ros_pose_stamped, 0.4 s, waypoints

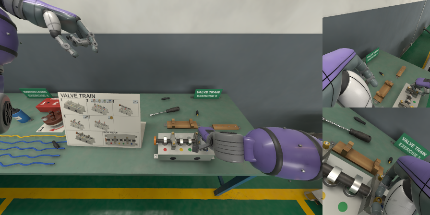R 376 -181 110, 4 -1 -100, 99 -10 4, 4, tips 17 33 106, 18 58 107, 7 45 63, -11 43 56. L 461 224 488, -40 -49 -77, -77 64 0, 25, tips 15 -19 125, 15 -75 125, 6 -43 74, -10 -40 66. Base. Head 0 42. Camera 117 0 575, 74 0 -67, 0 -100 0
right_pose: {position: {x: 0.3762, y: -0.1809, z: 0.1098}, orientation: {x: 0.742, y: 0.671, z: 0.012, w: 0.018}}
right_gripper: {position: 0.0035}
right_thumb: {thumb_x: 0.0171, thumb_y: 0.0329, thumb_z: 0.1063}
right_index: {index_x: 0.0185, index_y: 0.0582, index_z: 0.1074}
right_middle: {middle_x: 0.0067, middle_y: 0.0446, middle_z: 0.0629}
right_ring: {ring_x: -0.0107, ring_y: 0.0427, ring_z: 0.0558}
left_pose: {position: {x: 0.4615, y: 0.2239, z: 0.4883}, orientation: {x: 0.400, y: -0.853, z: 0.143, w: 0.304}}
left_gripper: {position: 0.0250}
left_thumb: {thumb_x: 0.0149, thumb_y: -0.0190, thumb_z: 0.1249}
left_index: {index_x: 0.0147, index_y: -0.0747, index_z: 0.1255}
left_middle: {middle_x: 0.0064, middle_y: -0.0433, middle_z: 0.0744}
left_ring: {ring_x: -0.0099, ring_y: -0.0402, ring_z: 0.0658}
base: {forward: 0.0000, left: 0.0000, turn_left: 0.000}
head: {pan: -0.001, tilt: 0.739}

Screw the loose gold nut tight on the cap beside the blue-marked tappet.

right_pose: {position: {x: 0.3767, y: -0.1805, z: 0.1094}, orientation: {x: 0.453, y: 0.892, z: 0.019, w: 0.008}}
right_gripper: {position: 0.0093}
right_thumb: {thumb_x: 0.0171, thumb_y: 0.0292, thumb_z: 0.1063}
right_index: {index_x: 0.0175, index_y: 0.0645, index_z: 0.1070}
right_middle: {middle_x: 0.0067, middle_y: 0.0426, middle_z: 0.0722}
right_ring: {ring_x: -0.0097, ring_y: 0.0397, ring_z: 0.0638}
left_pose: {position: {x: 0.4615, y: 0.2236, z: 0.4882}, orientation: {x: 0.400, y: -0.853, z: 0.143, w: 0.304}}
left_gripper: {position: 0.0249}
left_thumb: {thumb_x: 0.0150, thumb_y: -0.0190, thumb_z: 0.1249}
left_index: {index_x: 0.0146, index_y: -0.0745, index_z: 0.1254}
left_middle: {middle_x: 0.0063, middle_y: -0.0434, middle_z: 0.0746}
base: {forward: 0.0001, left: 0.0001, turn_left: 0.000}
head: {pan: -0.002, tilt: 0.738}
